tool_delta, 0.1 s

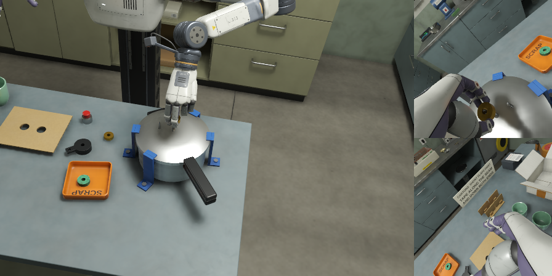R -449 622 1005, 50 58 -65, -87 33 -37, 96, tips 15 -12 123, 21 106 124, 4 106 125, -13 107 122, -28 104 102. L -14 805 847, 0 100 0, 14 0 99, 25, tips 14 -28 124, 24 -67 125, 6 -68 125, -10 -43 56, -22 -42 50. Camera 1777, 7 72 69, 100 -9 0

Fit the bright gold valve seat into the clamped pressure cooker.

R500500500 L500500515500500500485t501483496i499508498m500508498r500501500l501501500
